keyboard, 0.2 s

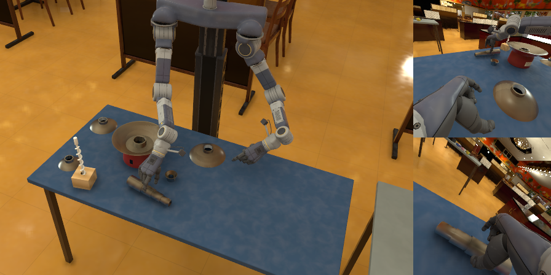R -168 1276 1177, -9 98 -19, -51 -21 -83, 42, tips 15 7 124, 15 86 125, 6 43 74, -10 40 66, -22 39 59. L 234 1259 1385, -53 73 43, 64 0 77, 49, tips 15 -3 124, 15 -91 125, 6 -44 74, -10 -40 66, -22 -39 60. Base. Camera 1338, 4 64 77, 100 -6 0

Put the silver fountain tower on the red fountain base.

R> a1 f19 s2 x14 thumb 1 4 0 index 1 -6 0 L> x1
